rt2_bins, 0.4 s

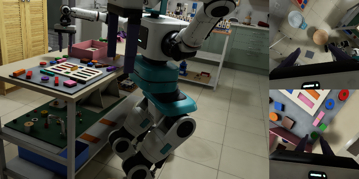R 396 -579 72, 0 0 -100, 94 -34 0, 53. L 405 472 324, 0 0 -100, 0 -100 0, 128. Base. Camera 629 1069 508, -39 -84 -38, -92 38 10

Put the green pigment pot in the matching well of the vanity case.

0 128 128 122 128 128 128 150 128 128 128 128 128 128 0 128 128 128
